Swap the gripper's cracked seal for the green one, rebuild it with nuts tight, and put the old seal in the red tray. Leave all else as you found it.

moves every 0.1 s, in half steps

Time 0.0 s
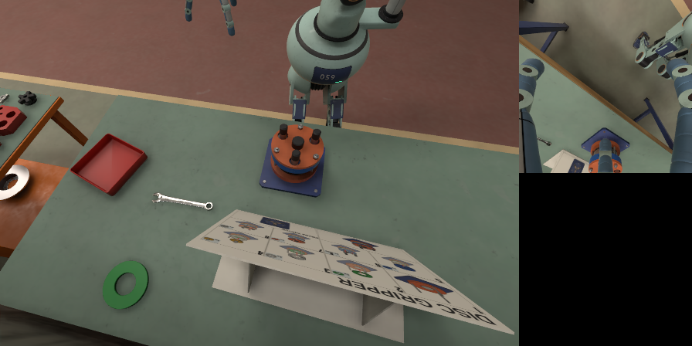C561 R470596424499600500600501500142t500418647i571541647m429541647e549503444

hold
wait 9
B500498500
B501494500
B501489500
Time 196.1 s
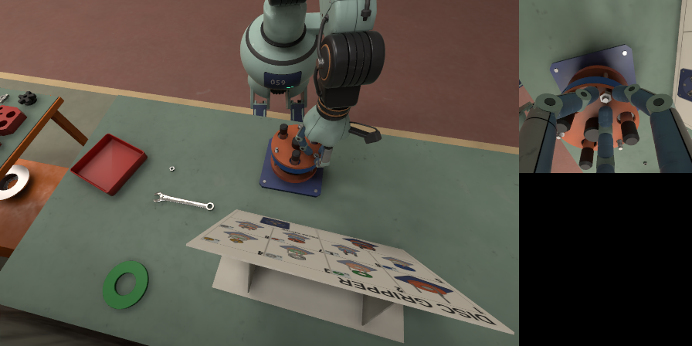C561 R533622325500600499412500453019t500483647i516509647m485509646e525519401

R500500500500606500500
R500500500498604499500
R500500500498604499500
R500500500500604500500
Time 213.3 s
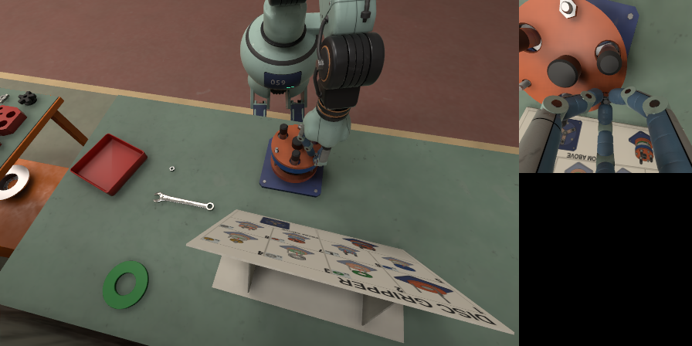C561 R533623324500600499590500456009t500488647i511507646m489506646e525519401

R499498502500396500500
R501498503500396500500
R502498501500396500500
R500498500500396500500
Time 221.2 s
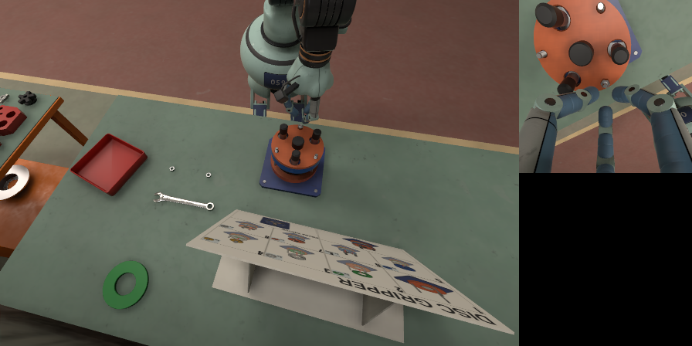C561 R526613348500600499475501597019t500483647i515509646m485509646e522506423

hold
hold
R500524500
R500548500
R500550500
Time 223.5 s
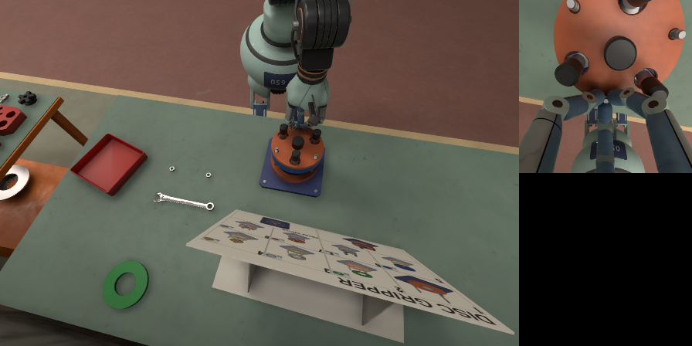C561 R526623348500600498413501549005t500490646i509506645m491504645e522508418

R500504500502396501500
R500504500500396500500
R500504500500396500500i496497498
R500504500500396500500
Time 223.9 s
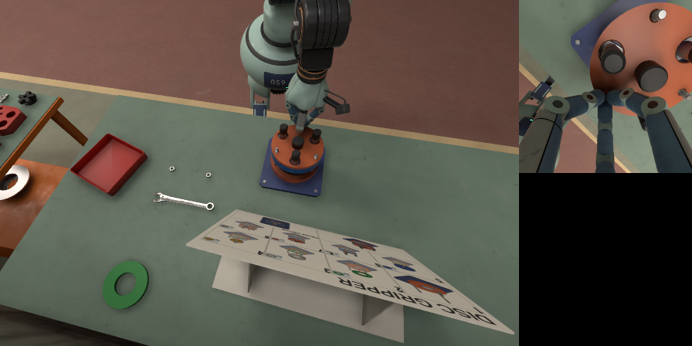C561 R526623348500600499407499464004t500490646i508506645m492504645e522508418

R500504500503394499500
R500506500502396501500
R502506501500394500500
R502506501500396500500
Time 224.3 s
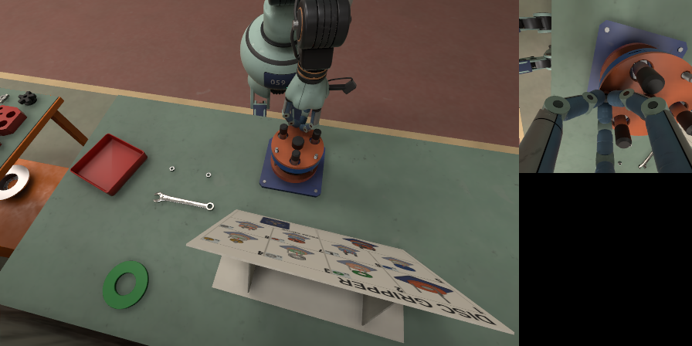C561 R526622348500600498460498408004t500491646i508507645m491504645e522508418

R502506501502398501500
R502506501502396501500
R502506501501396498500
R502506501501394498500
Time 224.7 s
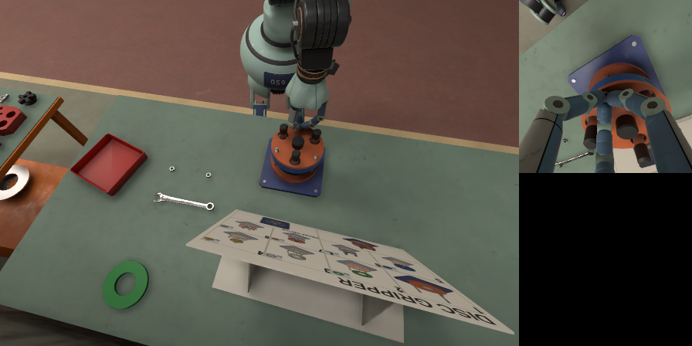C561 R526622348500600498536498407004t500490646i507506645m491504645e522508418

R502506501502396501500
R502506501502396501500
R502506501500396500500
R501506503500394500500
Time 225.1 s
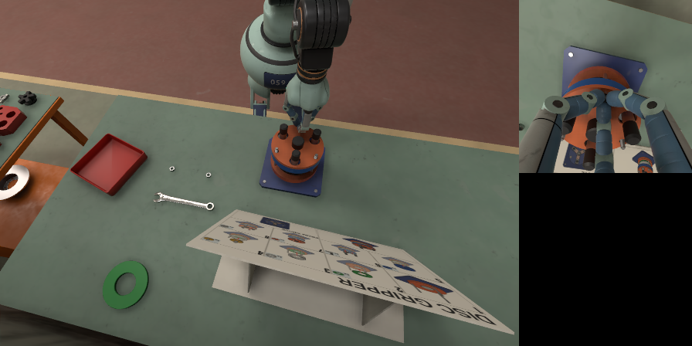C561 R526622347500600498587499451004t500490646i507506645m491503645e522508418

R501506503502394501500
R502506501502396501500
R500506500502396501500
R499506502500396500500
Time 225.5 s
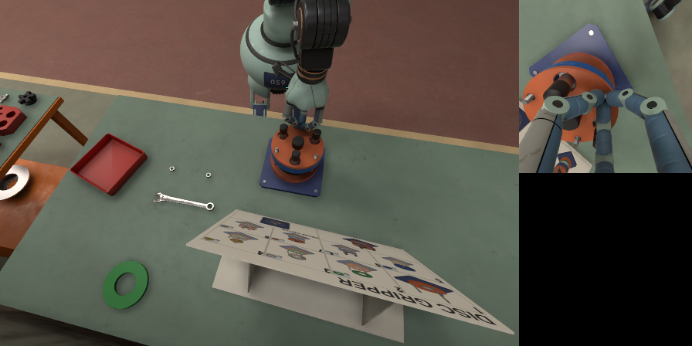C561 R526622347500600499593500537004t500490646i507506645m491503645e522508418

R501506503500398500500
R502506501502396501500
R502506501502396501500
R500506500500394500500
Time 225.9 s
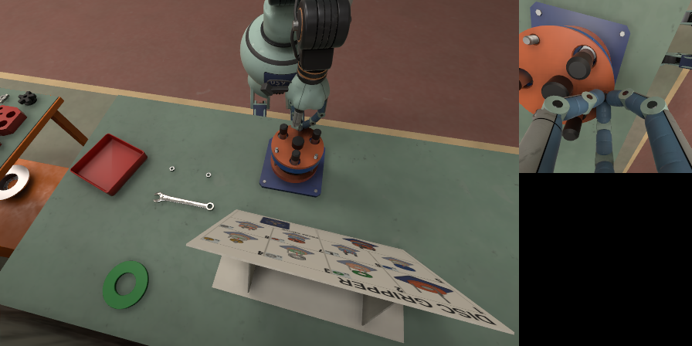C561 R526622347500600499540501592004t500490646i508506645m491503645e522508418

R499506502500418500500i498498499m504500499
R501506503500462500500t500499499i502500500m500503500
Rt500494500i506502501m495505501
Rt500493501i507503502m494506502
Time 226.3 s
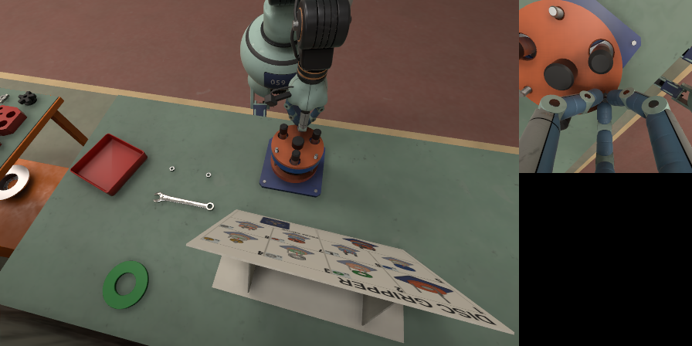C561 R526622348500600499514501599006t500488646i509506645m491504645e522508418

R500506500t500493501i507504502m493506502
R500502500500500500500m496503501
Rt500499500i502501500
R500500500
Rt500501500
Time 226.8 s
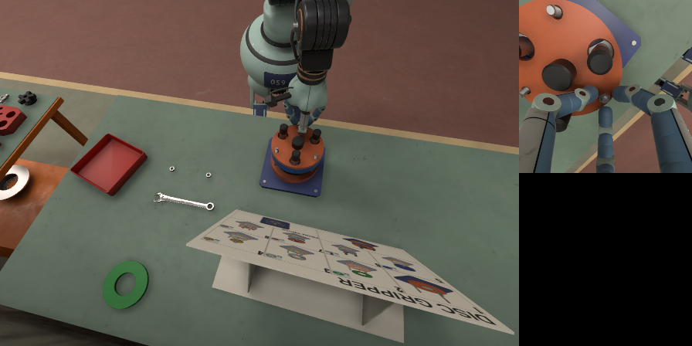C561 R526623348500600499514501599020t500482647i516509646m484509647e522508418

Rm501500500
hold
R500498500500524500500
R500496500500566500500
R500496500500594500500i499500500
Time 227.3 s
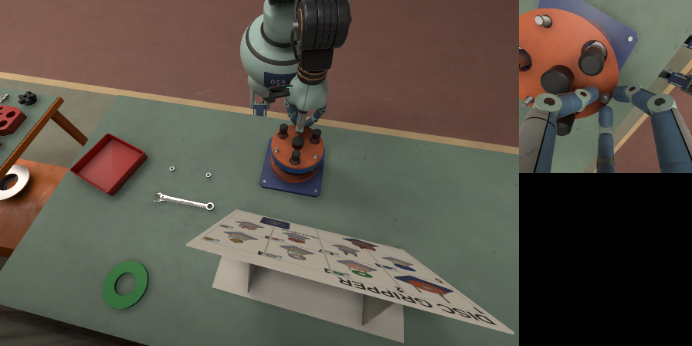C561 R526623348500600499536501593020t500482647i516509646m485509647e522508418

R500498500500602500500
R500500500500604500500
R500500500500606500500
R500500500500604500500
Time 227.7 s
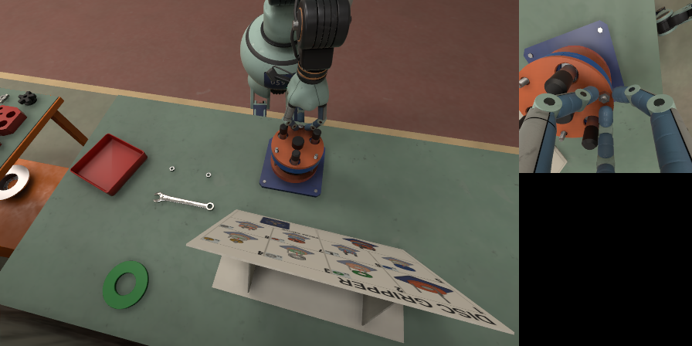C561 R526622348500600499591501541019t500482647i515509646m485509647e522508418

R500500500500602500500
R500500500500604500500m499499500
R501502498500604500500m498499500
R501502498500606500500
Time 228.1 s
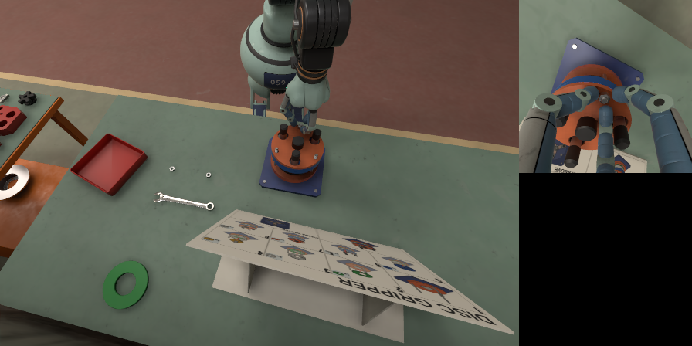C561 R526623348500600499594500465019t500482647i515509646m485508647e522508418

R500500500500604500500m499500500
R499500502501604498500
R500500500501604498500
R498500499500604500500
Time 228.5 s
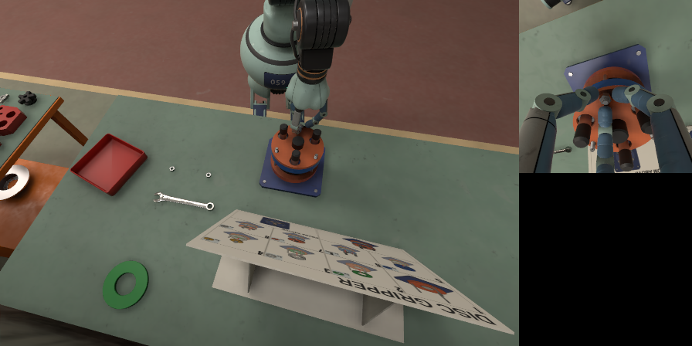C561 R526623348500600499542499409019t500482647i515509646m485508647e522508418

R500500500500604500500
R500500500500604500500
R497500501500604500500
R498500499500604500500
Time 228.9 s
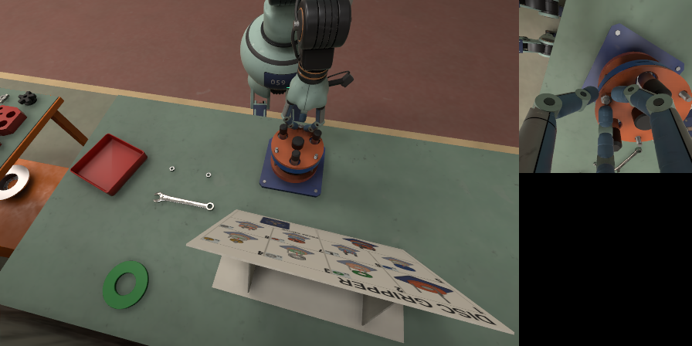C561 R526623348500600499475499403018t500482647i515508646m486508646e522508418

R501500498500604500500
R501502498500604500500i502501501
R500500500500604500500i501500500
R500500500500606500500
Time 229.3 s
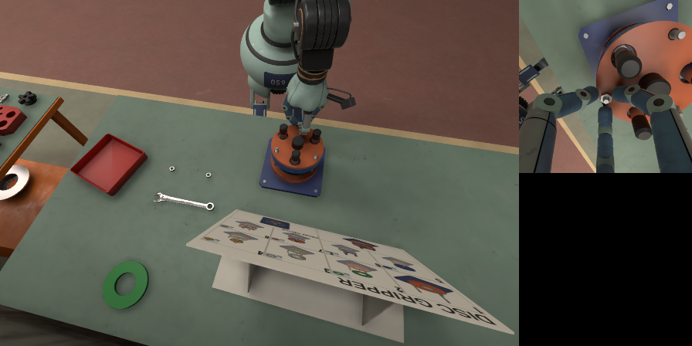C561 R526623348500600499409500458019t500482647i515509647m485508646e522508418

R500500500500604500500
R500500500500604500500
R500500500500604500500
R500500500500604500500
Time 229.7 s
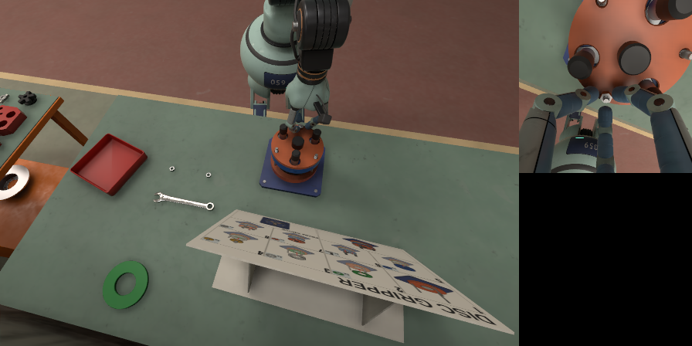C561 R526623348500600499406500534019t500482647i515509646m485508646e522508418

R500500500500604500500
R497500501500604500500i500503501
R497500501500604500500i501503501
R500502500499582502500i501501501
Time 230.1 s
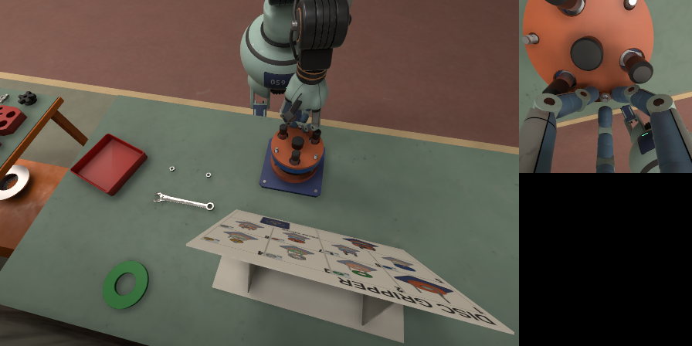C561 R526622348500600499458501591019t500482647i515509646m485508646e522508418

R502504501499540502500
Rt500505500i496497500m504498500
hold
Rt500505500i495497500m504498500
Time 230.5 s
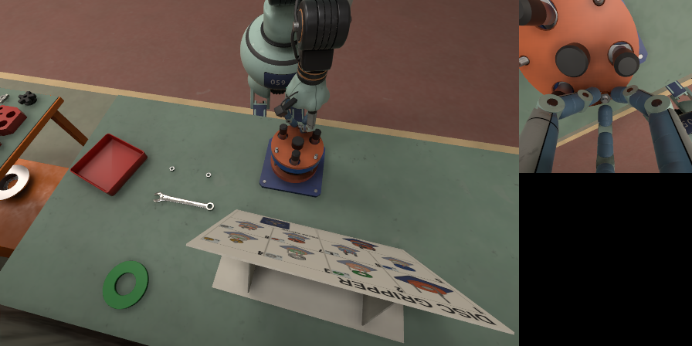C561 R526623348500600499475501597014t500486647i513507647m487507647e522508418

Rt500501500i495497500m505498500
Ri499500500m504498500
Rt500500499i500500499m505497500
Rt500504498i495497497m503499498
Rt500506497i492495496m505497496
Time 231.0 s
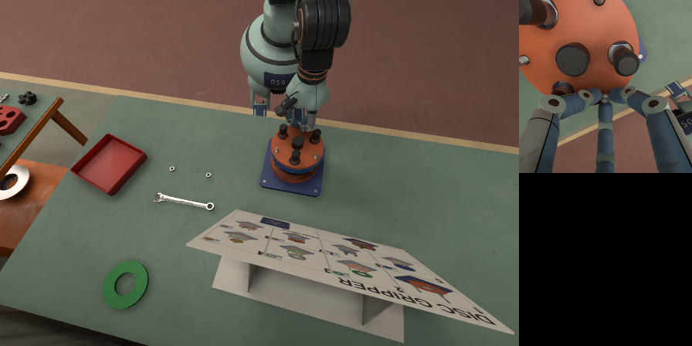C561 R526623348500600499474501597010t500486647i512507647m491505647e522508418

R501502498500478500500t500505498m503498497
R500502500500436500500i494496498
R500500500500406500500i494496497m504498498
R500500500501396498500t500504499i494495497m505498498
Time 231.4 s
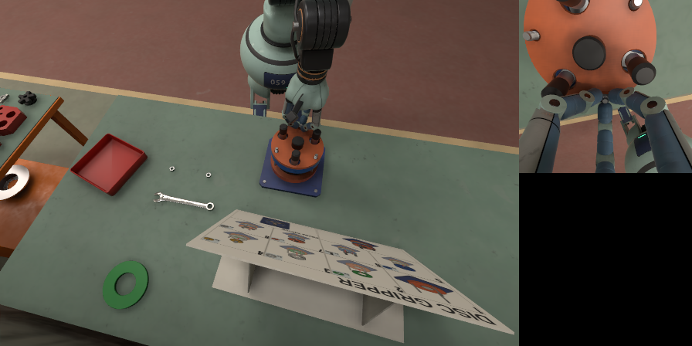C561 R526623348500600499438501578008t500487646i510507647m490505646e522508418

R500502500501396498500t500505498i493494496m506498497
R500502500500396500500
R502502501500396500500
R502502501500396500500
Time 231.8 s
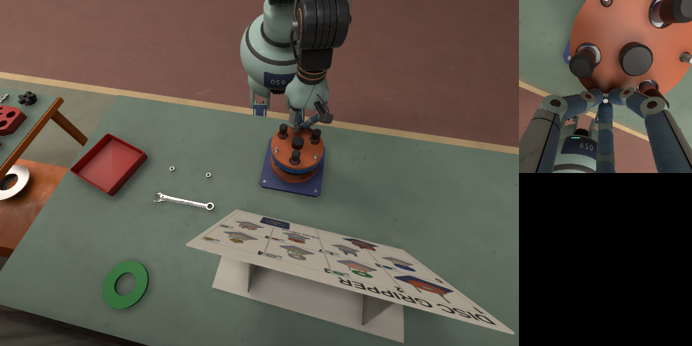C561 R526623348500600499401500511006t500488646i510507647m492505645e522508418

R502504501500396500500i494493496
R502504501500396500500
R502504501500398500500
R502506501502396501500
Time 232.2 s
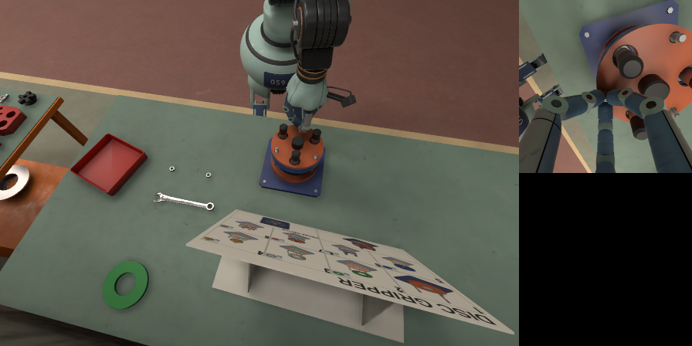C561 R526622347500600498422499438003t500490645i508505645m492505645e522508418

R502506501502396501500i495497498m504498498
R501506503502396501500
R501506503500396500500
R499506502503396499500
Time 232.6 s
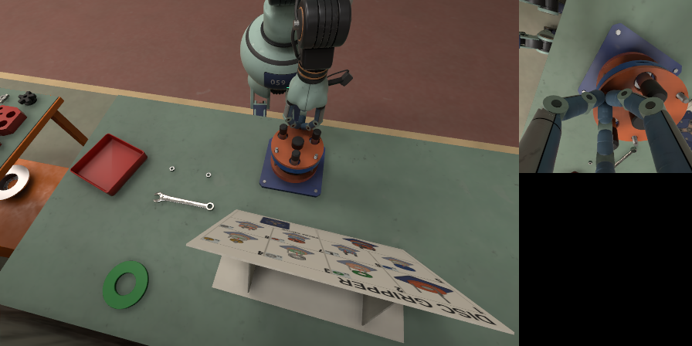C561 R526622347500600498488498401003t500490645i507505645m491504645e522508418

R499506502502396501500
R499506502502396501500
R499506502502396501500m505498498
R499506502500396500500
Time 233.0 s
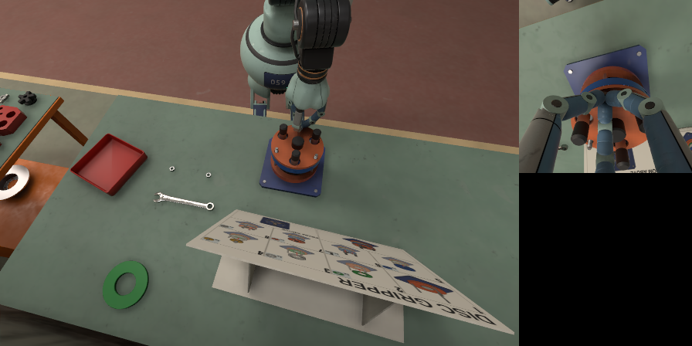C561 R526622348500600499562499422003t500490645i507505645m491504645e522508418

R499506502500396500500
R500506500502396501500
R500508500502396501500
R500506500500396500500
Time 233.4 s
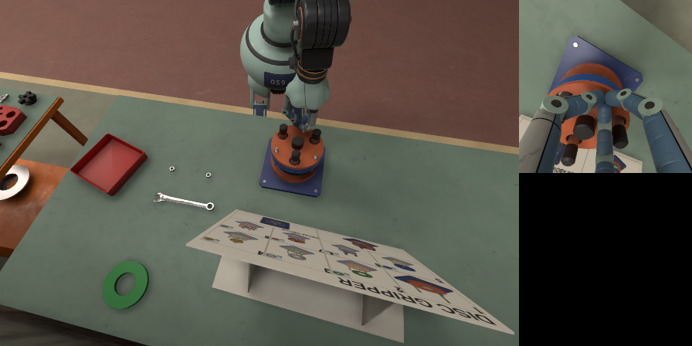C561 R526622348500600499599500488003t500490645i507504645m491504645e522508418

R500506500500396500500
R500508500500396500500
R500508500500396500500
R500508500499394502500
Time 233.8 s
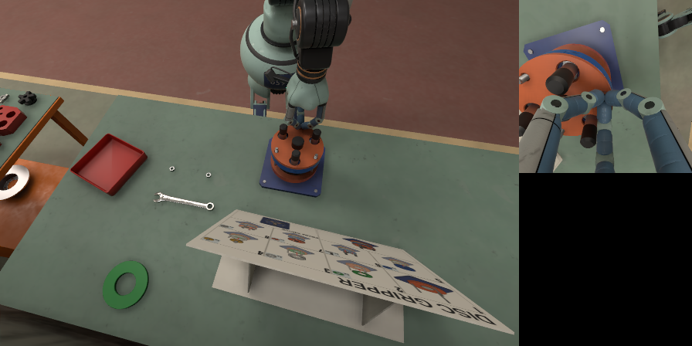C561 R526622348501600499579500562002t500490645i507504645m491503645e522508418

R500508500499396502500
R500508500502396501500
R501508498502420501500t500502499i497498498m504499498
R503508499500462500500t500498500i501501500m500502500
